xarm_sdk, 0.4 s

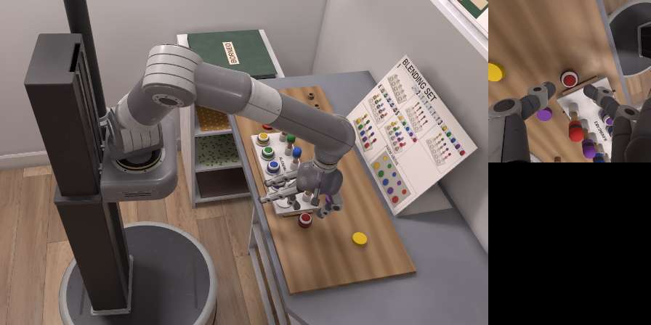R 513 -189 89, -3 2 -100, -91 41 4, 44, tips 0 -35 175, 30 125 157, 0 33 178, -30 125 156. Base. Camera 179 -943 1098, 13 67 -73, 99 -12 7
arm.set_servo_cartesian([513.4, -189.2, 88.8, 177.8, 0.2, -114.0])
arm.set_gripper_position(246)
arm.move_thumb(0.0, -34.6, 175.4)
arm.move_index(30.3, 124.8, 157.0)
arm.move_middle(0.0, 32.8, 177.8)
arm.move_ring(-30.3, 125.1, 156.5)
base.move(0.0, 0.0, 0.0)

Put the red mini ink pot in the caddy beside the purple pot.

arm.set_servo_cartesian([513.5, -188.3, 53.8, 177.9, 0.3, -114.1])
arm.set_gripper_position(268)
arm.move_thumb(0.0, -36.6, 175.4)
arm.move_index(30.3, 124.8, 157.1)
arm.move_middle(0.0, 34.8, 177.8)
arm.move_ring(-30.3, 125.2, 156.3)
